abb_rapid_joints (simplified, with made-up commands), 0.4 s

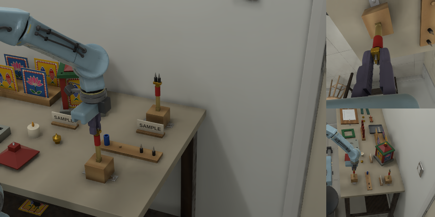R joints -6 9 -32 122 -11 60 49, 396 -144 159, -1 -1 -100, 100 -7 -1, 11. Torso joints 416. Camera -615 -755 917, 79 33 -52, 37 -93 -1
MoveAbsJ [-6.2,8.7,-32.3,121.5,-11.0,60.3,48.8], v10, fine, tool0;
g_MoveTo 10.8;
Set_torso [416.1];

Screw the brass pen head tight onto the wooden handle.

MoveAbsJ [-6.3,8.7,-32.6,121.4,-10.9,60.3,50.7], v10, fine, tool0;
g_MoveTo 23.0;
